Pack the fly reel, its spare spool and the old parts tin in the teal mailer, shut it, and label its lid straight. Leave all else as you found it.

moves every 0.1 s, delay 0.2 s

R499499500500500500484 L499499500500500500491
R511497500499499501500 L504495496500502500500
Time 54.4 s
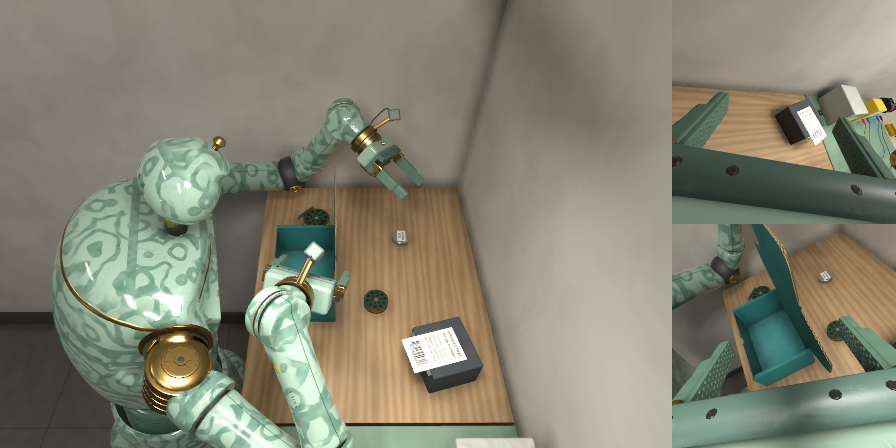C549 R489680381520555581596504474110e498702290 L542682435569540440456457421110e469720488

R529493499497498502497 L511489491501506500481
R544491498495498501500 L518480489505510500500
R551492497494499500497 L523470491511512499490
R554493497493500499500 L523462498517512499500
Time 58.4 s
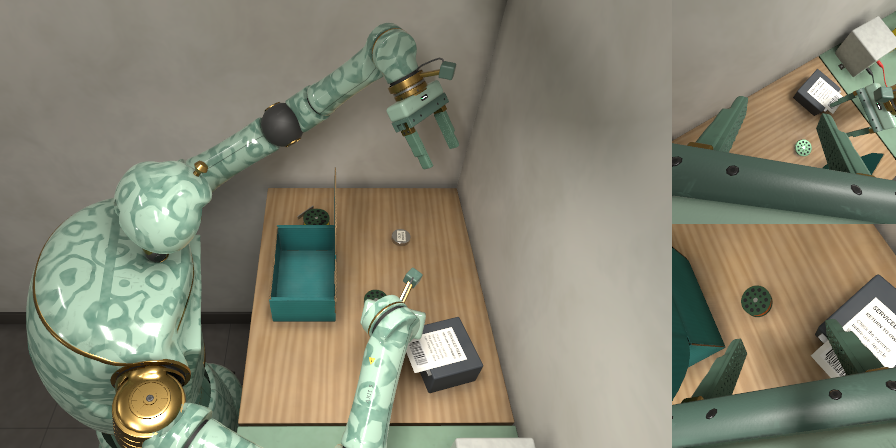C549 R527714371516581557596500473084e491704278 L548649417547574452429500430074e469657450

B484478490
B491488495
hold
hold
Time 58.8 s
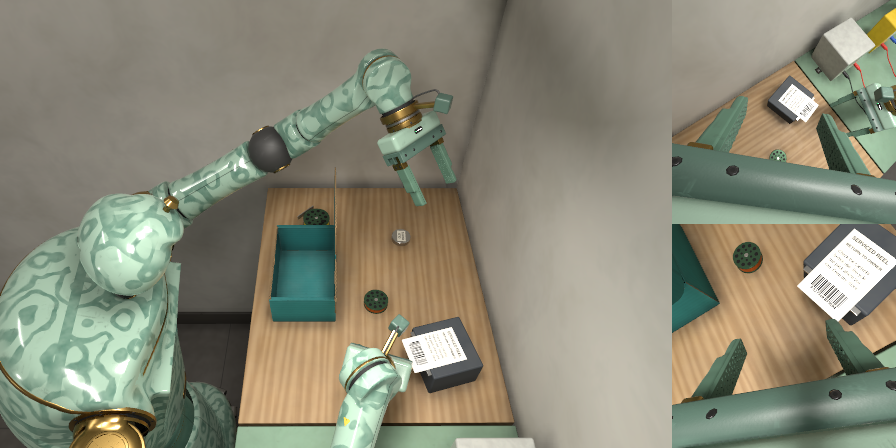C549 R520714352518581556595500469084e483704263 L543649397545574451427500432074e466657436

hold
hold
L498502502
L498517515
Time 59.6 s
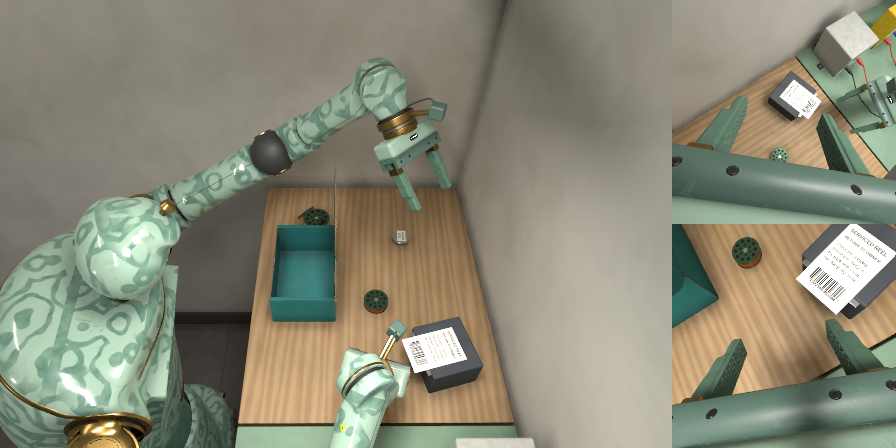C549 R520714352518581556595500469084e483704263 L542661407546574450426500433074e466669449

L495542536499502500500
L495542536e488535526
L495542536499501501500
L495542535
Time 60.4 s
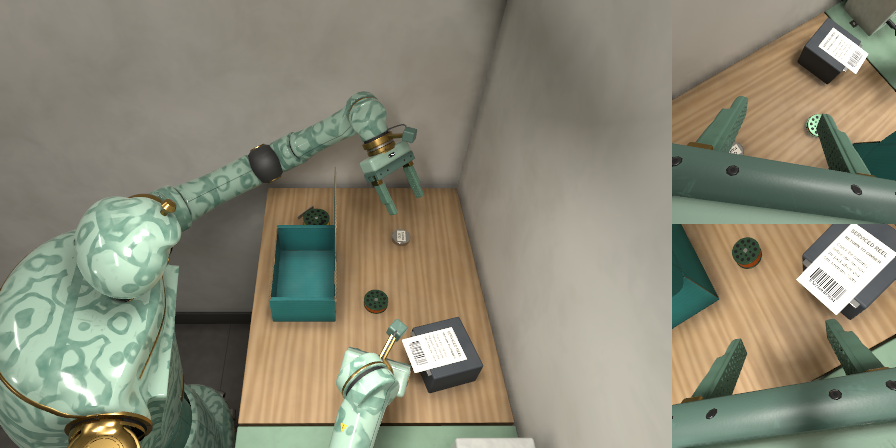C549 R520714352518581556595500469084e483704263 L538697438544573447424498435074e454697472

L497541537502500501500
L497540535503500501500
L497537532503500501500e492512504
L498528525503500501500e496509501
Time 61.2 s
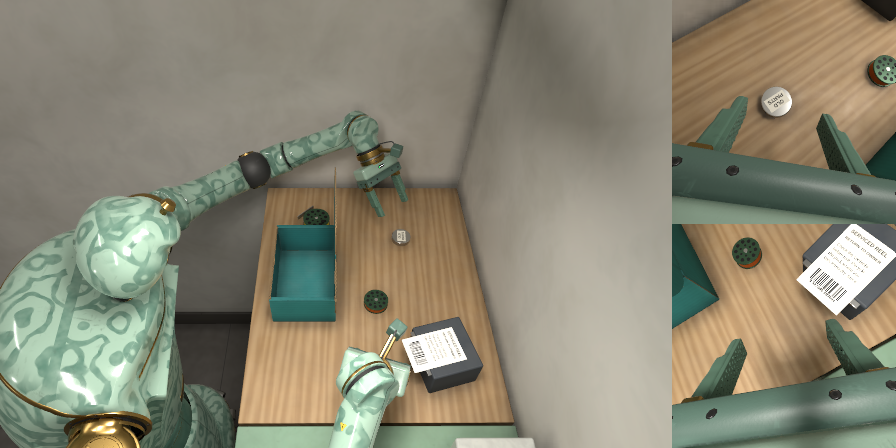C549 R520714352518581556595500469084e483704263 L537724461542576451424500435074e446706477

hold
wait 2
L501502498
L503507496
L507514492
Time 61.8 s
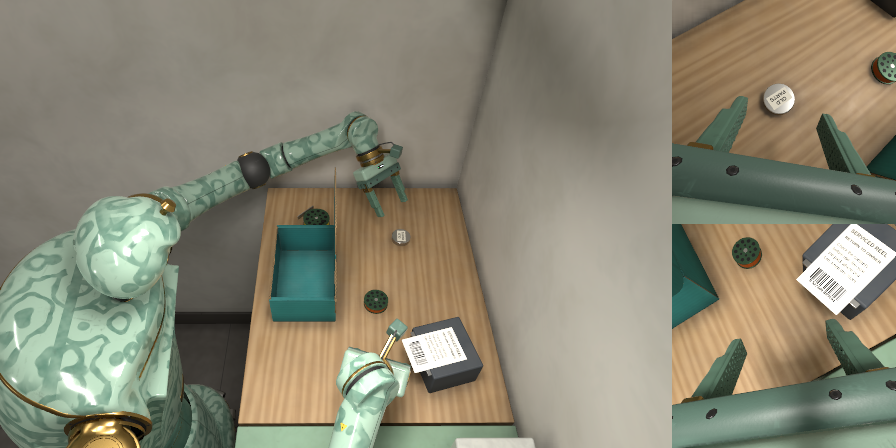C549 R520714352518581556595500469084e483704263 L537724461542576451424500435074e446706477

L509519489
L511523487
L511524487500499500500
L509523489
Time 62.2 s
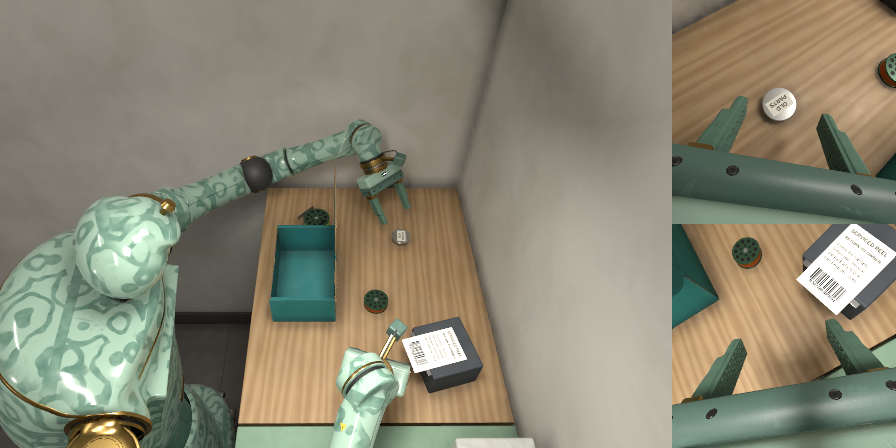C549 R520714352518581556595500469084e483704263 L541732456542577451424500435074e449709474

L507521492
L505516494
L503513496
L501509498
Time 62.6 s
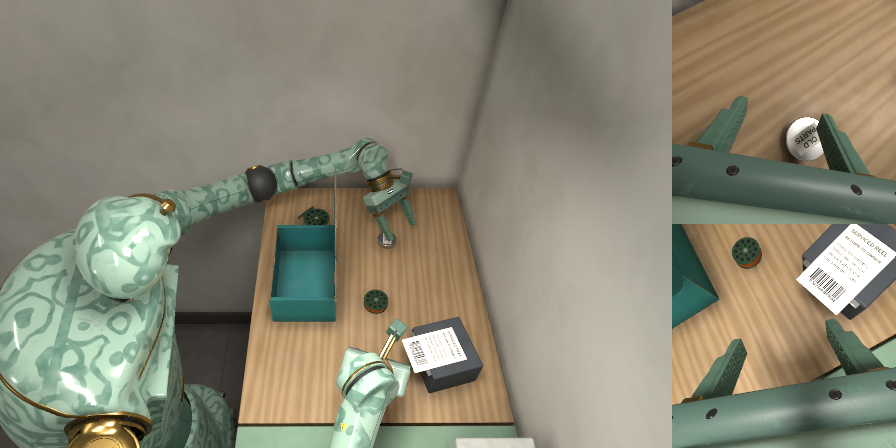C549 R520714352518581556595500469084e483704263 L544741453542577451424500435074e451713470

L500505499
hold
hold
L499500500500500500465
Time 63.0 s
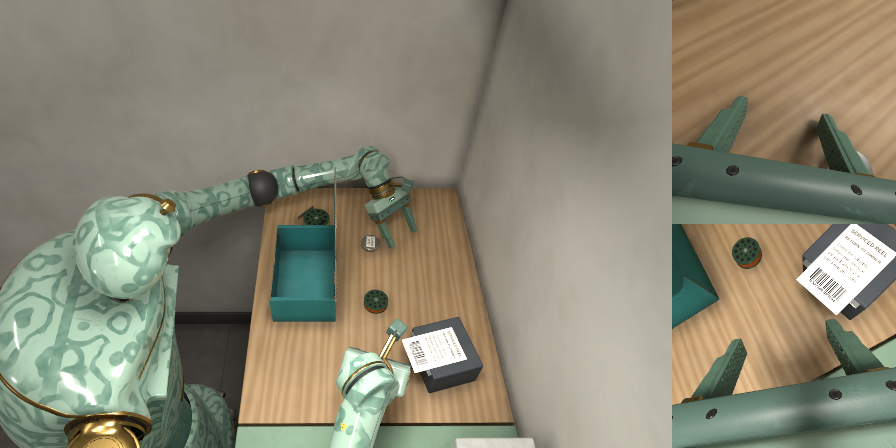C549 R520714352518581556595500469084e483704263 L545744452542577451424500435074e451715469

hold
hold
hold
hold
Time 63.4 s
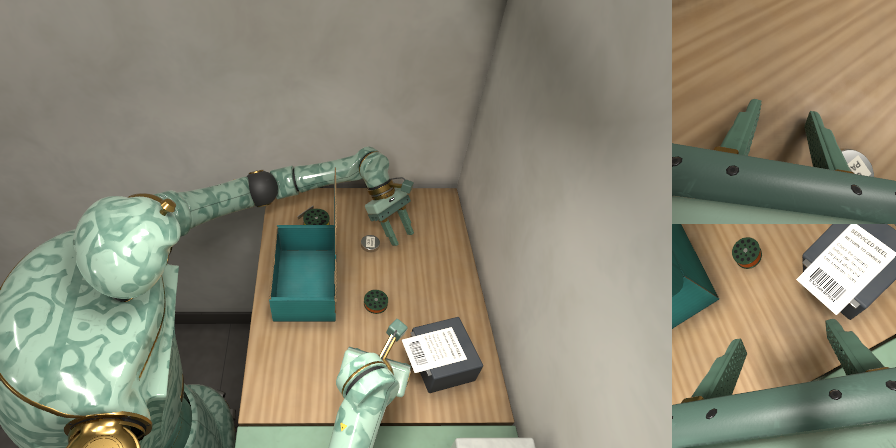C549 R520714352518581556595500469084e483704263 L545744452542577451424500435039e451715469

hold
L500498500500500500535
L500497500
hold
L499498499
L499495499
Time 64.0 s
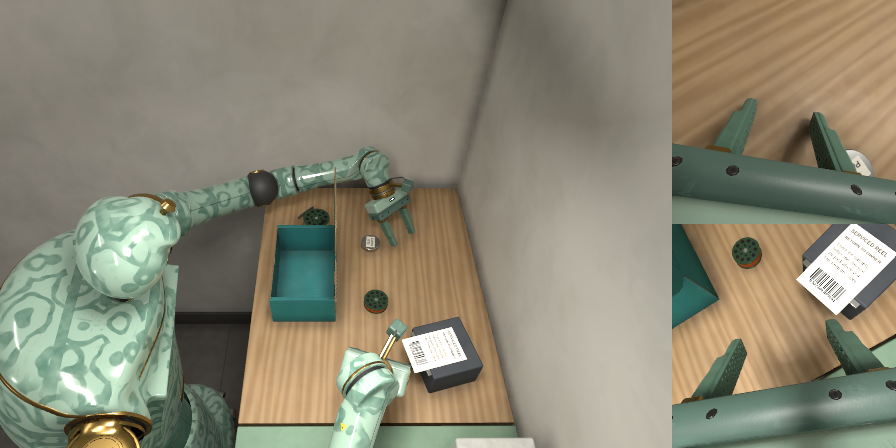C549 R520714352518581556595500469084e483704263 L545744452542577451424500435074e451714469

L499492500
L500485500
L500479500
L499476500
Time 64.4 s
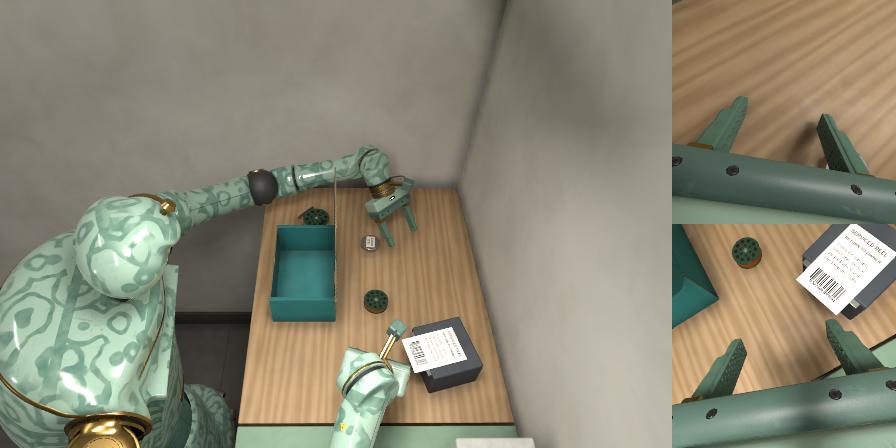C549 R520714352518581556595500469084e483704263 L545742452542577451424500435074e451713470

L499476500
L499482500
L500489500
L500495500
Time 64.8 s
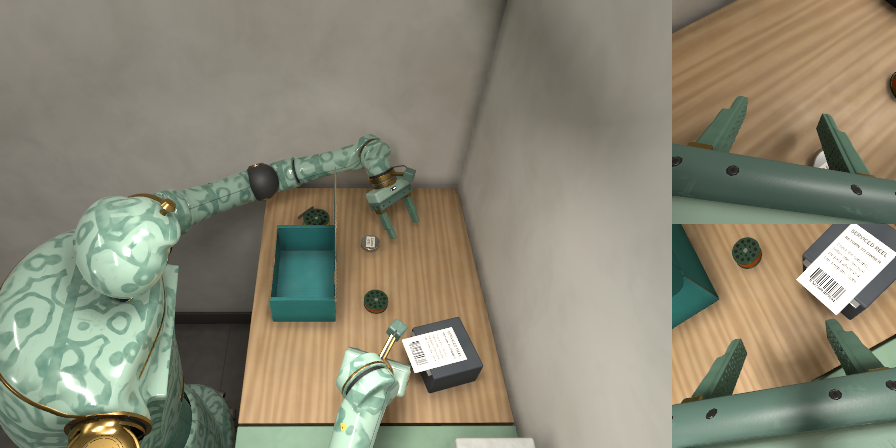C549 R520714352518581556595500469084e483704263 L545732452542577451424500435074e452708471

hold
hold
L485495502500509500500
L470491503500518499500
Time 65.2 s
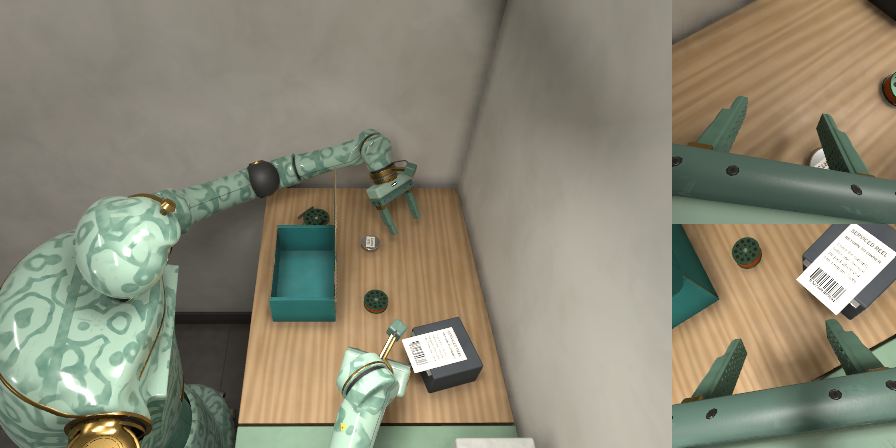C549 R520714352518581556595500469084e483704263 L545730452542577451424500435074e452708471

L462488504500523499500
L460489503500525500500
L460489502500524501500e490491511
L463489502500521501500
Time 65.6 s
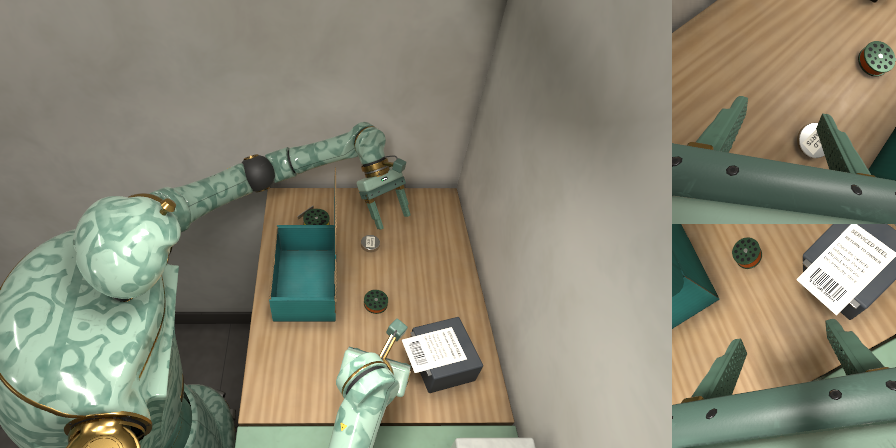C549 R520714352518581556595500469084e483704263 L533727453529576443410501456074e447704476

L476493501500513501500
hold
hold
L499499500500501500500
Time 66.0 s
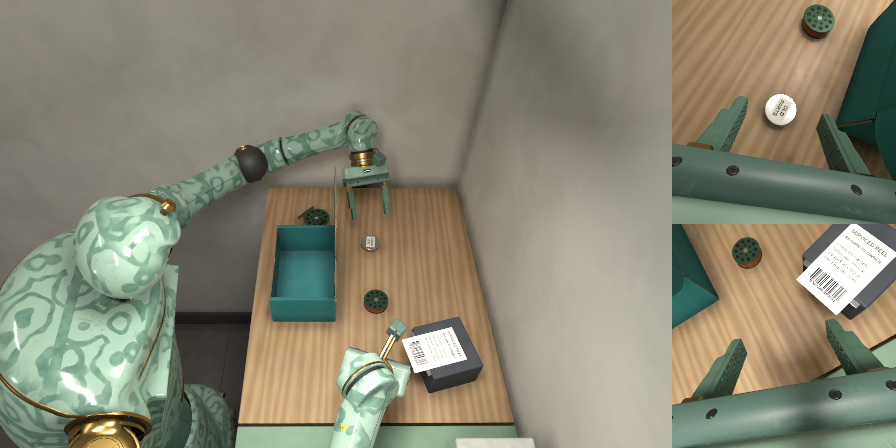C549 R520714352518581556595500469084e483704263 L521724454514577438402500478074e444702479

L499499500
hold
hold
L500503498
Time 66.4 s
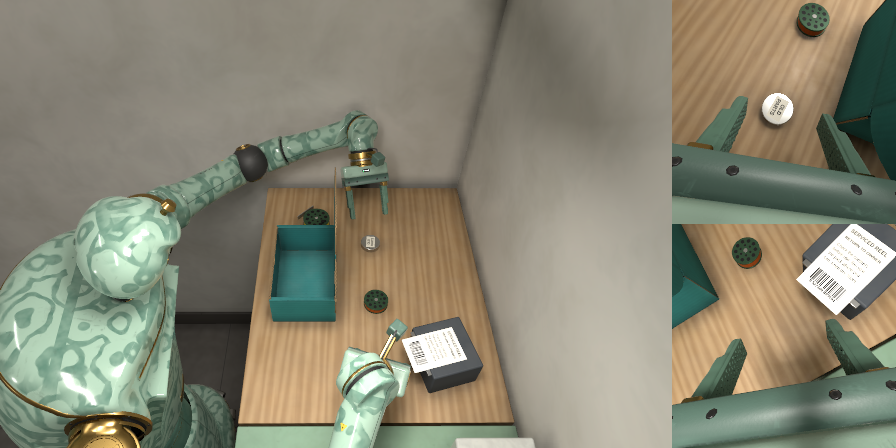C549 R520714352518581556595500469084e483704263 L521724454513577437402500479074e444702479

L500507496
L501514493
L502520491
L502525490
L502525490
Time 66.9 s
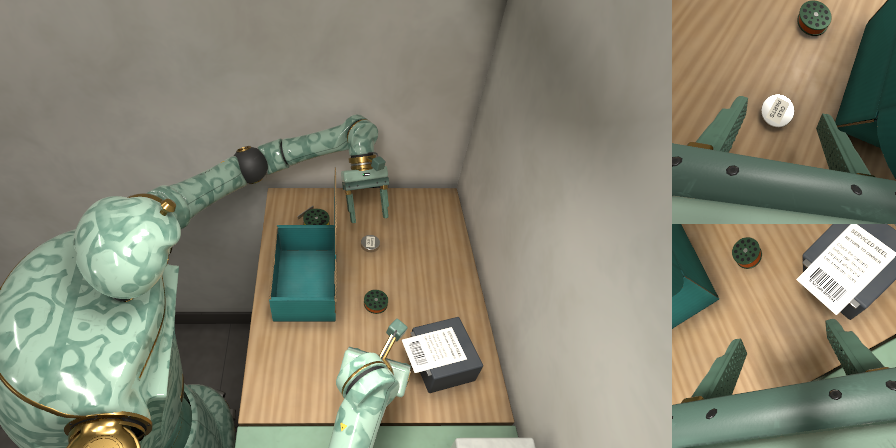C549 R520714352518581556595500469084e483704263 L521728452513577437402500479074e444705478

L502523491
L501520492
L500516494
L500513496
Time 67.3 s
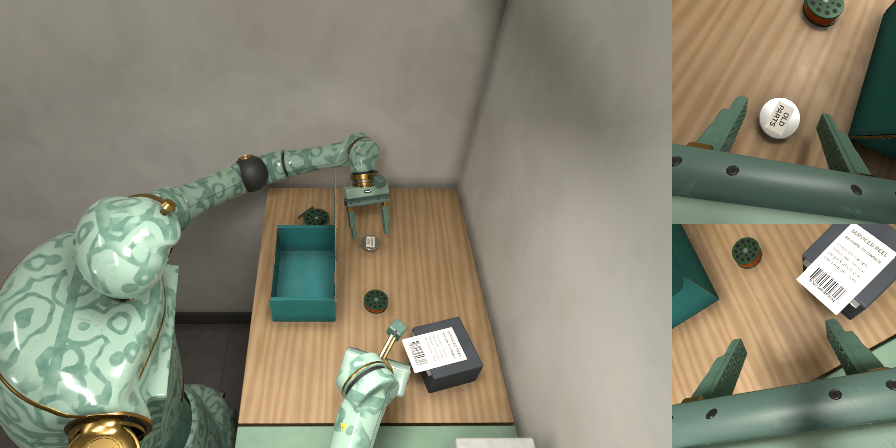C549 R520714352518581556595500469084e483704263 L523740447513577437402500479074e444711477

L500508498
L500505499
hold
hold
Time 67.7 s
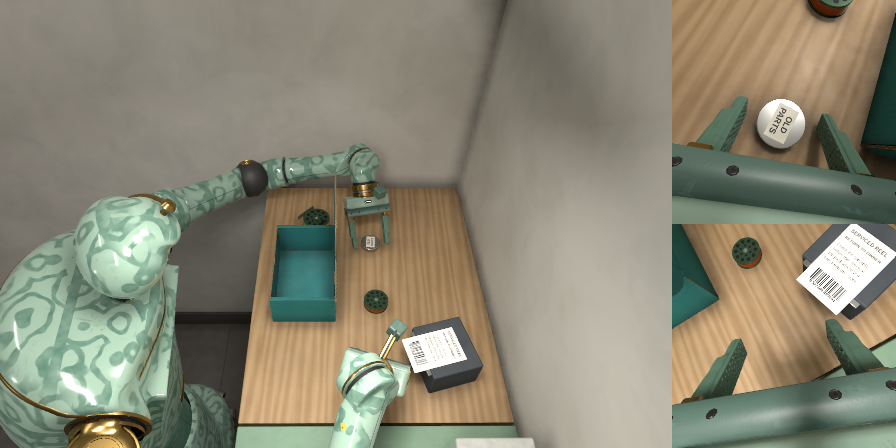C549 R520714352518581556595500469084e483704263 L523744446514577437402500479074e444713476

L499499500500500500465
hold
hold
hold
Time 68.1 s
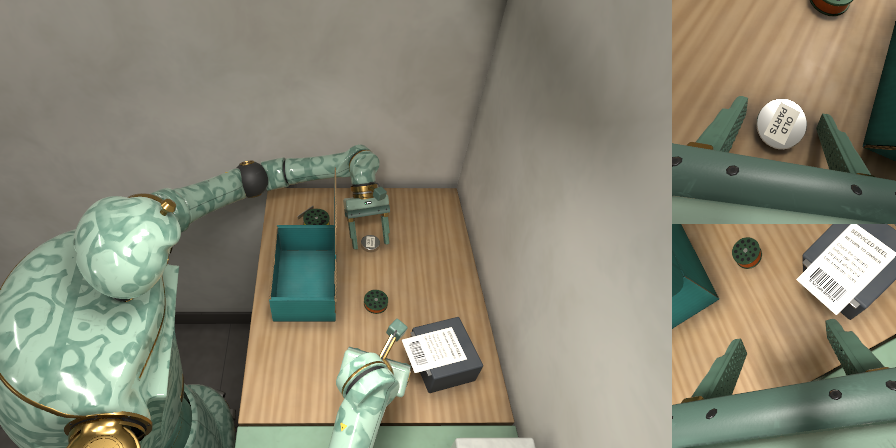C549 R520714352518581556595500469084e483704263 L523744446513577437402500479049e444713476

hold
hold
L500492500
L500482499
L500469497
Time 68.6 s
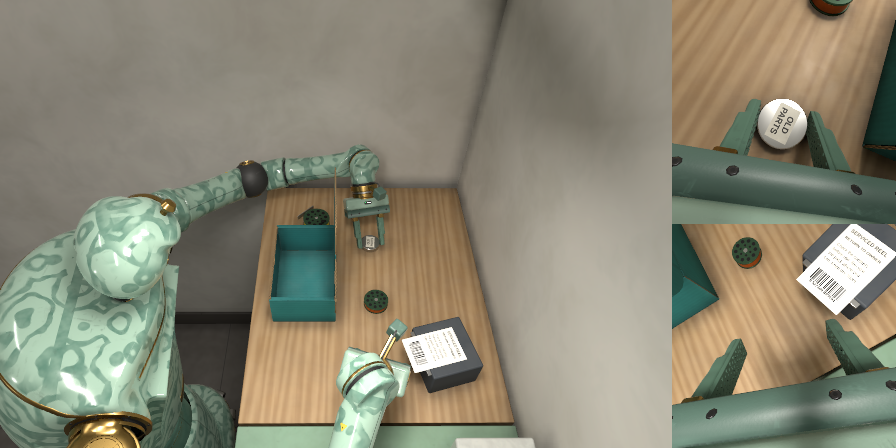C549 R520714352518581556595500469084e483704263 L523742446513577437402500479048e444713476

L500458495499500500500
L501449491498501499500
L501445488e510480496
L501445486499501499500
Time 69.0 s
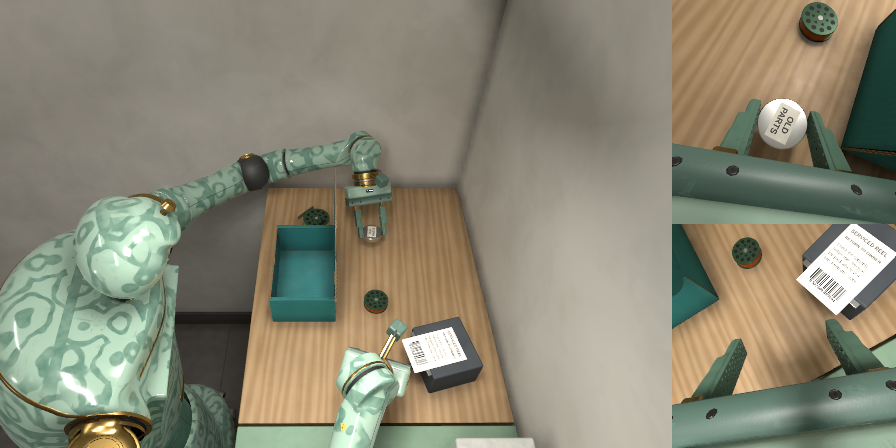C549 R520714352518581556595500469084e483704263 L523727444514576436402500480048e446705477

L502445486498501499500
L502444486498501499500
L501444486498501498500
L501444486499501498500
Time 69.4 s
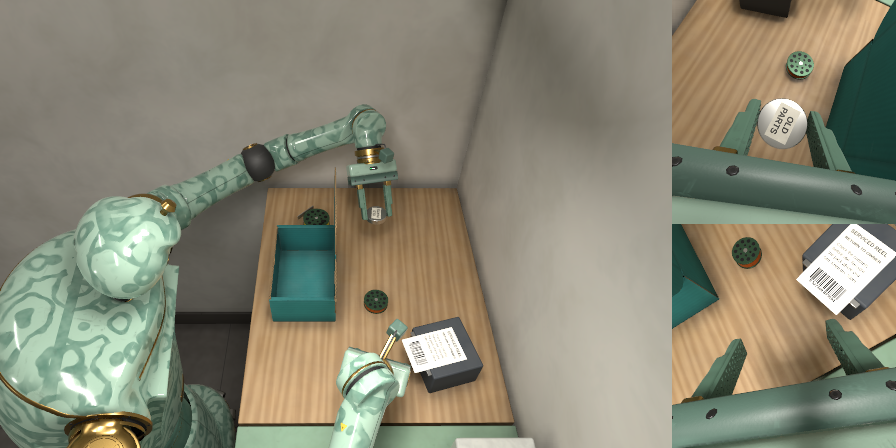C549 R520714352518581556595500469084e483704263 L524704438514574435402501481048e452694474

L500445486499501499500
L495449485499501499500
L490453485498501499500
L482458485
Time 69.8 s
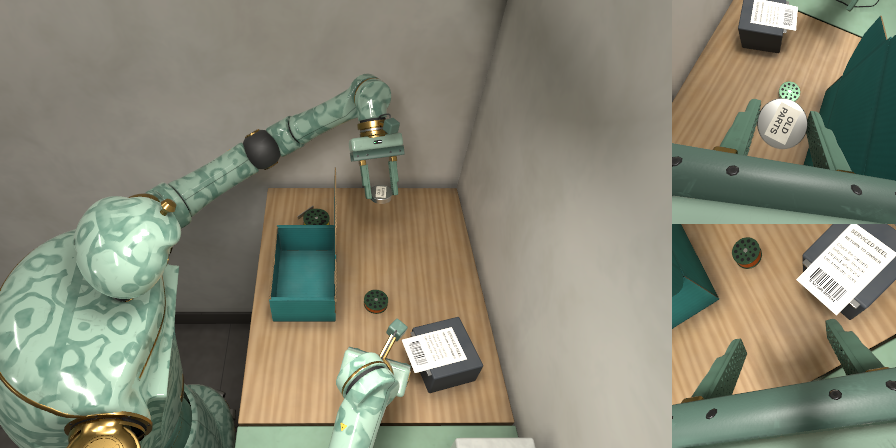C549 R520714352518581556595500469084e483704263 L524681432514573433402503482048e455680469

L475463485499501499500
L467468485499501499500e494500506
L461473484e492504509
L456481483499501501500e491507511
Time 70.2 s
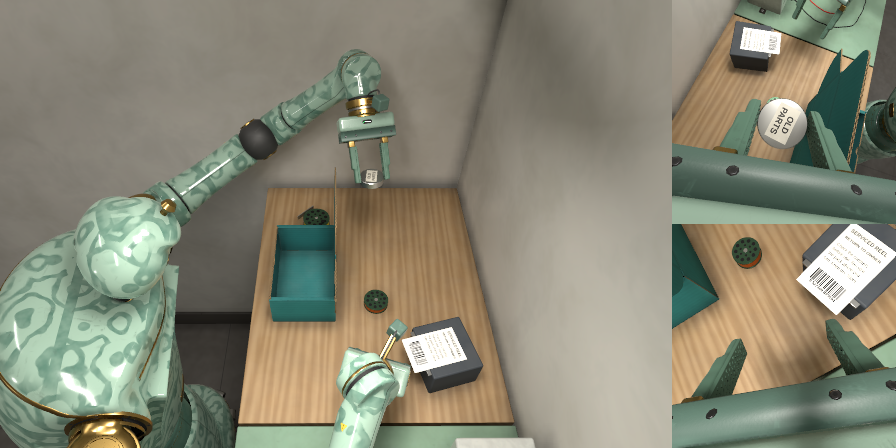C549 R520714352518581556595500469084e483704263 L512664425514572432401504483048e454675470

L453487483e490510512
L456496484500502501500e494514509
L461506484501503501500
L468517484502503502500
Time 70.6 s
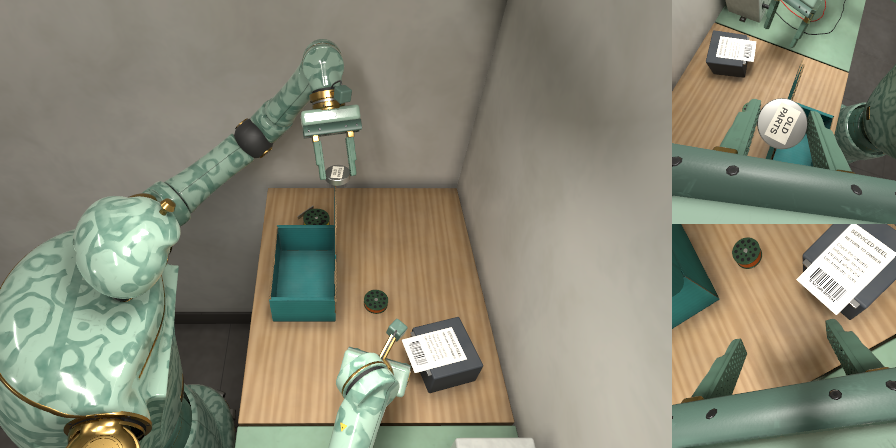C549 R520714352518581556595500469084e483704263 L495659419514572432401504484048e450679474

L472526484502504502500
L478536485503505501500
L484545485504505501500
L487551485504506502500
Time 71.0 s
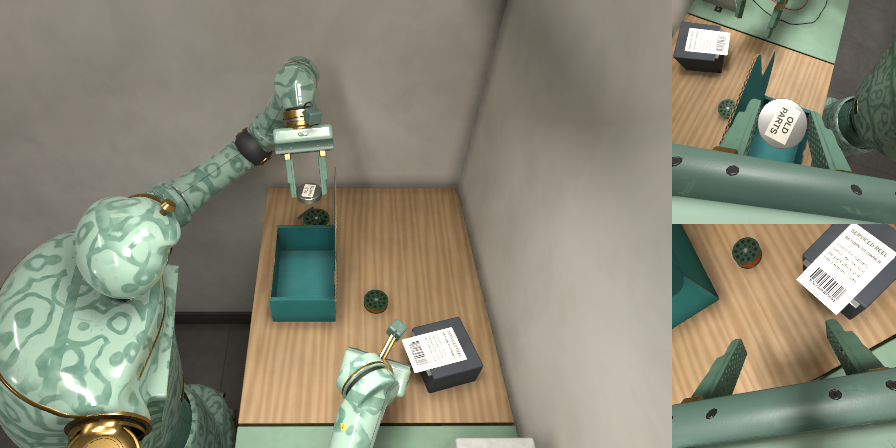C549 R520714352518581556595500469084e483704263 L484670412509574434401503489048e449689476

L488553485505506502500e496535500
L489554486505506501500
L490553486505505501500
L490551486505505501500
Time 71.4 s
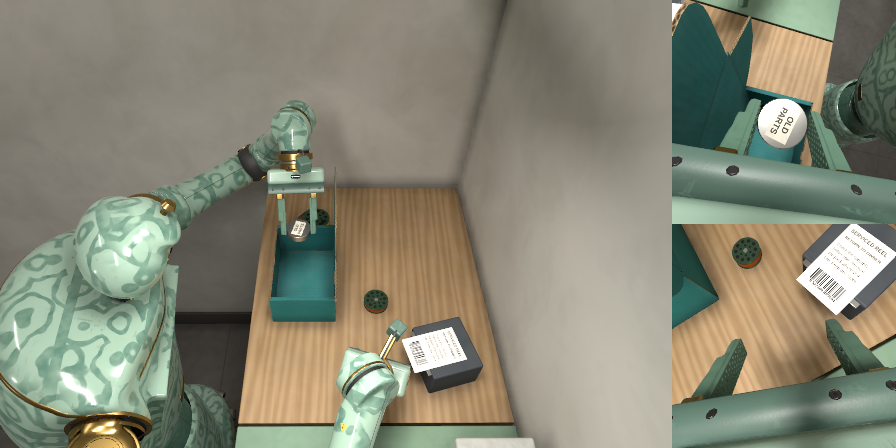C549 R520714352518581556595500469084e483704263 L479695405502579439400501498048e447703477

L490547487504505501500
L492536491503504501500
L495523495502502500500e496514498
L497510497501501500500
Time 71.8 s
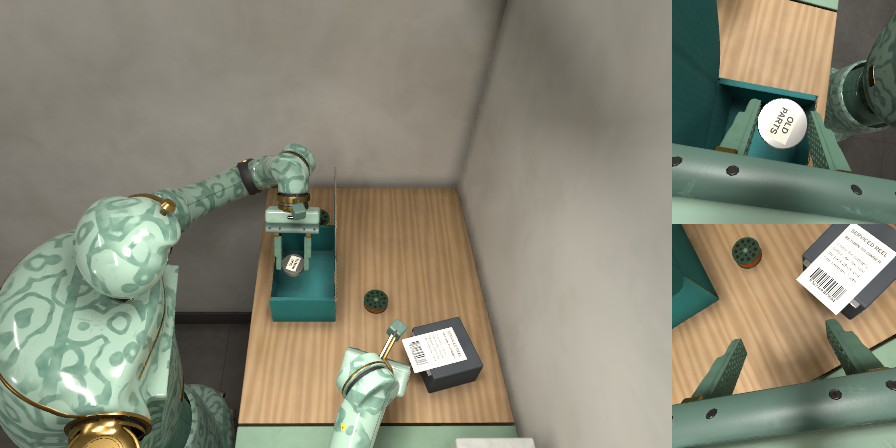C549 R520714352518581556595500469084e483704263 L476712401497582443400500504048e444713476

hold
L500499500
hold
L500500500
L500503500
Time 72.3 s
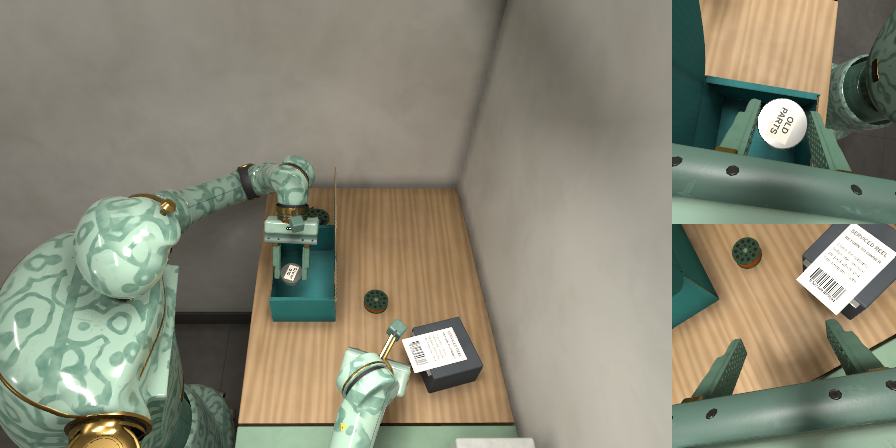C549 R520714352518581556595500469084e483704263 L475715400497583444400500505048e444715476

L501509500
L503518500
L504526500
L505530500500500499500
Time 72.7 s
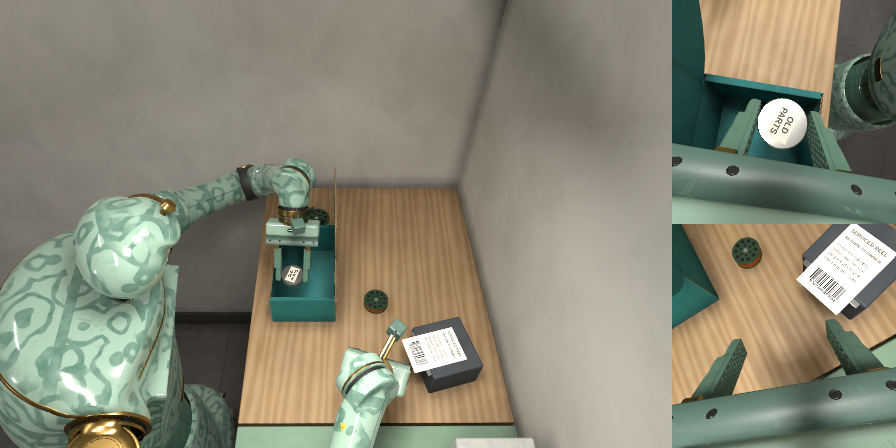C549 R520714352518581556595500469084e483704263 L476719400497583444400499505048e442717476

L505531500
L504530500
L503526500
L502522500
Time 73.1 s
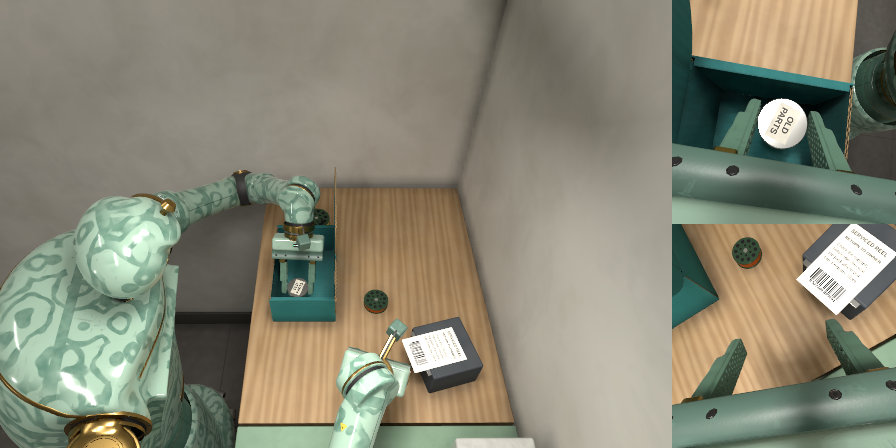C549 R520714352518581556595500469084e483704263 L478732400497583444400500505048e437723477

L500518500e493510498
L499515500e494509498
L499513500e495507499
L499509500
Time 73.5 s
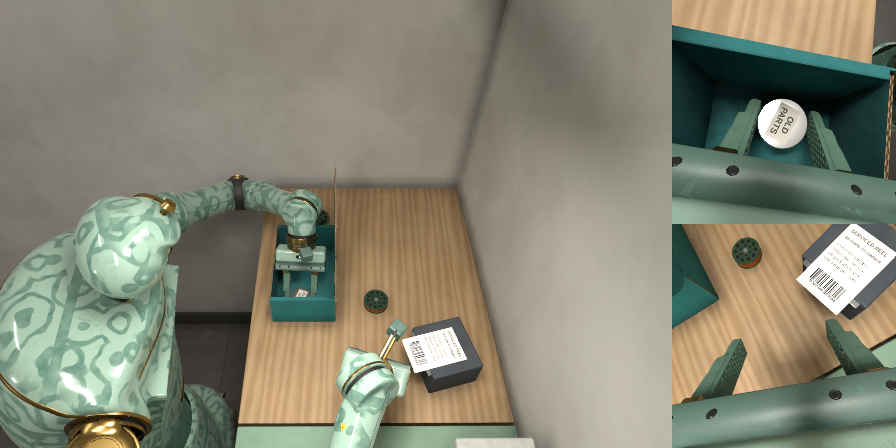C549 R520714352518581556595500469084e483704263 L479741400497583444400500505048e434727476

L500505500500500500512
L500502500
hold
hold
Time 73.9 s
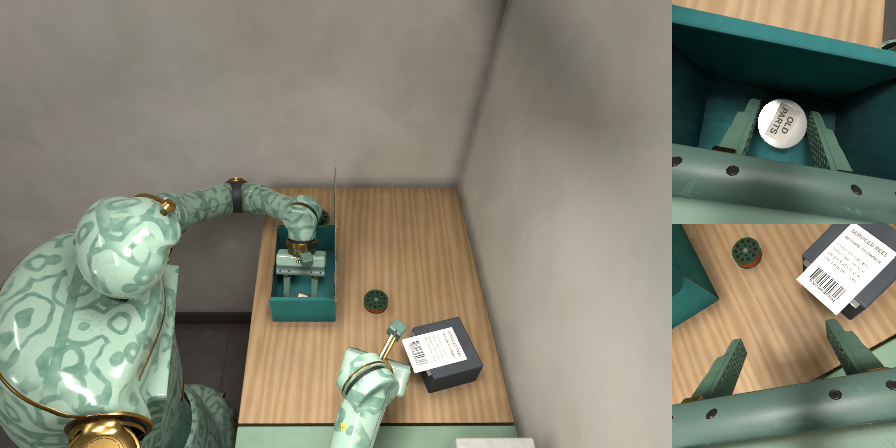C549 R520714352518581556595500469084e483704263 L479744400497583444400500505060e433728476

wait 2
R487505486 L499494500
R475511472501500500500 L499488500
R470514464 L499479499
R469515464501499499500 L499470499
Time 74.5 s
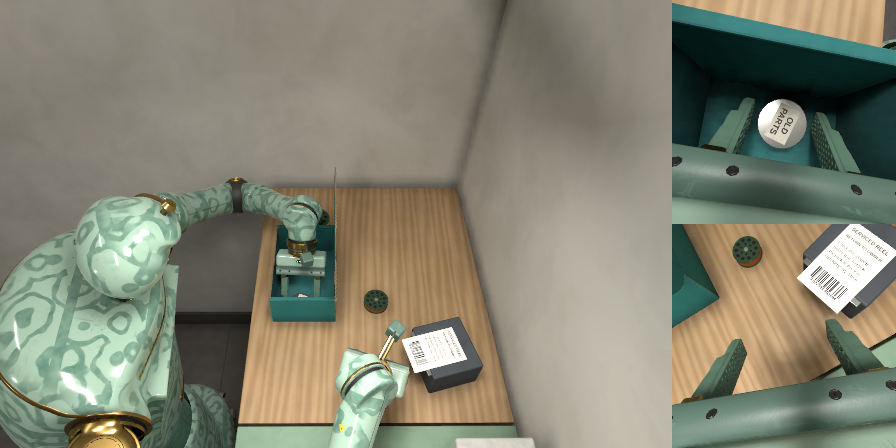C549 R517715349518581556595500469084e479707257 L479742400497583444400500505060e434727476

R469515465 L497461500
R469515465501499500500 L496454500501499500503
R470514466500499502500 L496448501501497501500e520476497
R473513470 L497445502500495502506e520474496
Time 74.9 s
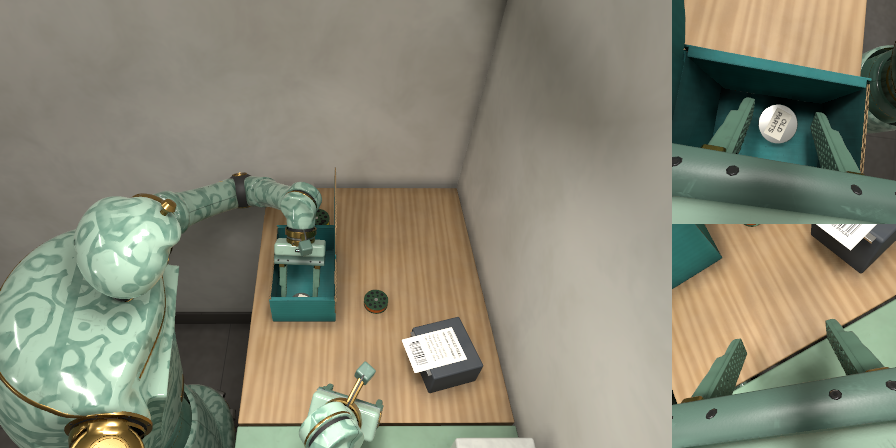C549 R505722334519580558595499469084e464710240 L478728400497583444400500505060e440720477

R483508482498500502500 L499444504500493502500e520469496
L501443505501491503505e519465496
R499500499 L503444506501490503500e517462494
L503444506501490503505e514460494
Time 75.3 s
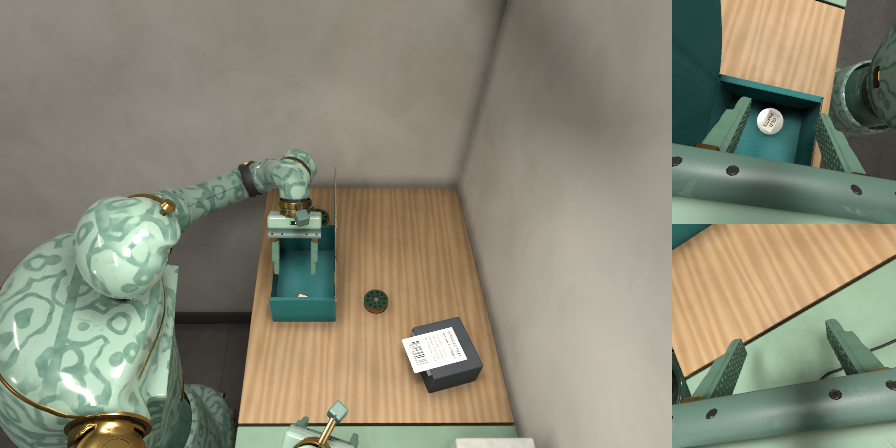C549 R496726324517580557595501470084e454707232 L477705401500583445400498496072e448707475

L502444506501492503500
L503444507501493503506
L503445510501495503500
L502446511502498503506
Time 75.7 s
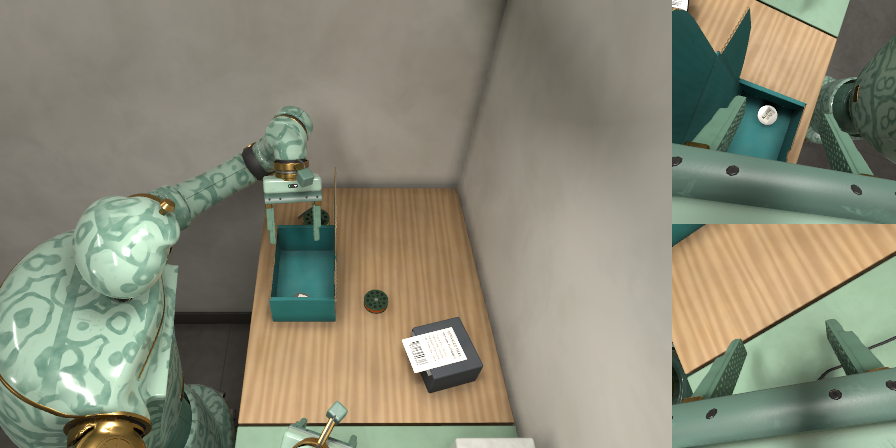C549 R496727323517581557595501470084e454707232 L479678405503585447402492482083e453688473

L503448512502501504500
Re500501500 L506452512502503503505e485444494
L513463510501502503500e484452492
L520474509500500502500e490462488
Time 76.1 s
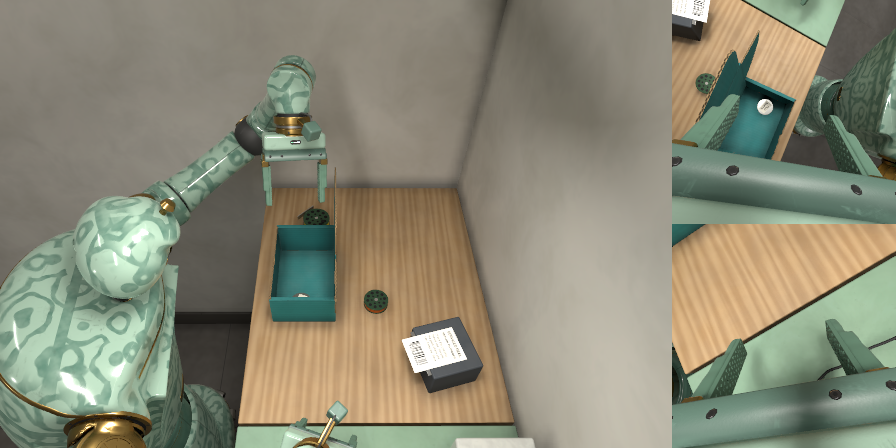C549 R496727323517581557595501470084e454707232 L481657409498586449402487482094e450665470

L529490505500498502500e500477485
L536502501500495501500
L542514498500493501500
L544520497499493501500
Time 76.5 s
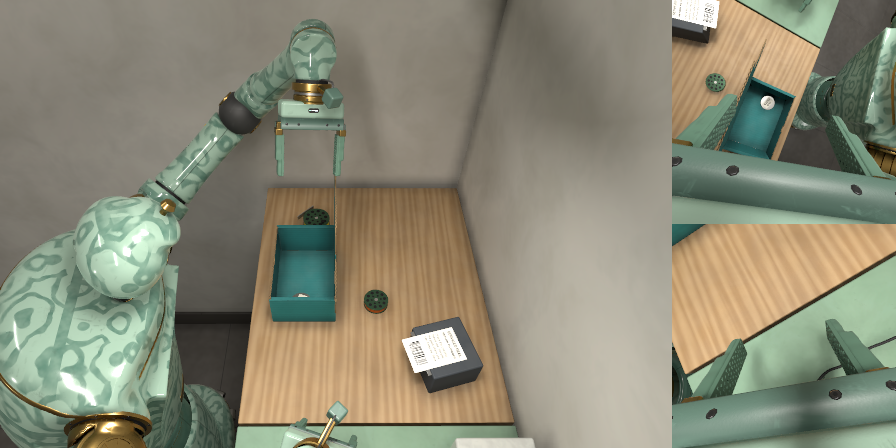C549 R496726323517581557595501470084e454707232 L492650412496586449403484480094e448654464

L535518496499494501500
L522512497500496500500
L510506498
hold
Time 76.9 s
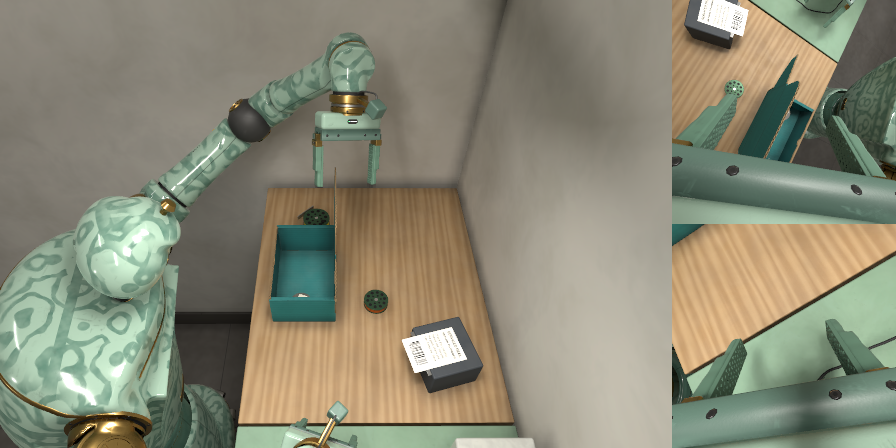C549 R496727323517581557595501470084e454707233 L506657410498585448406481472094e454655458

hold
L500500500
hold
B500500501
B497500508
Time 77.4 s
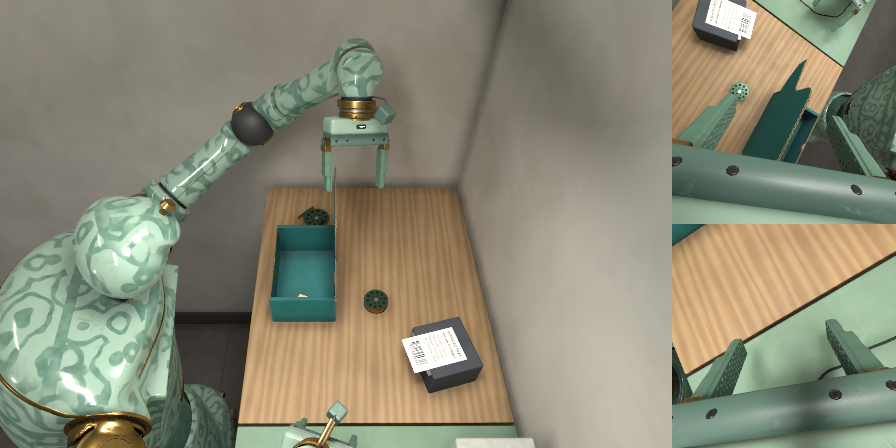C549 R496726323517581557595501470084e454707232 L508658410499586448406482472094e455656458

B492499522
B487499537
B483498551
B479498561
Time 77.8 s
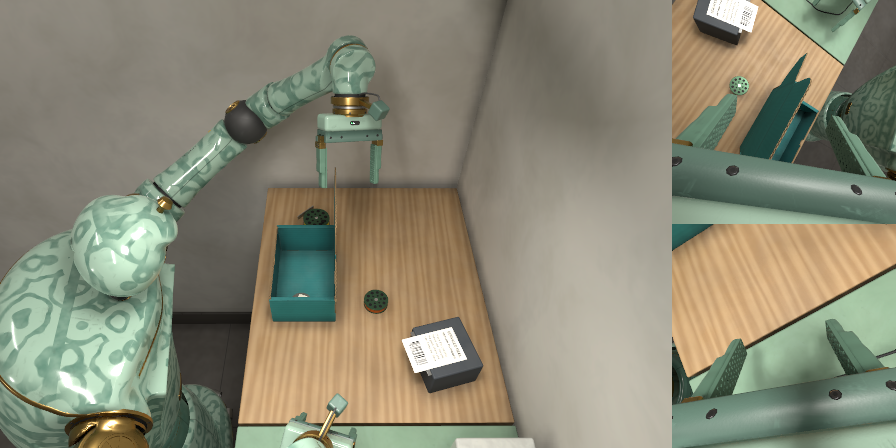C549 R494726332512581558597502477084e458707237 L499658420503586449408482464094e446656462

B476497569
B475497572
B475496572
B477497568
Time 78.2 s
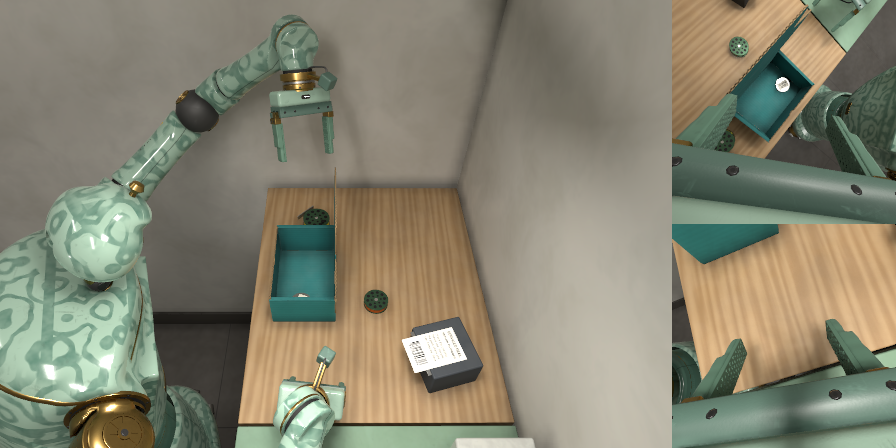C549 R486726354500581559600501497084e469707253 L473657441514586450417482447094e414656471

B479497560
B483498549
B488499536
B493500521
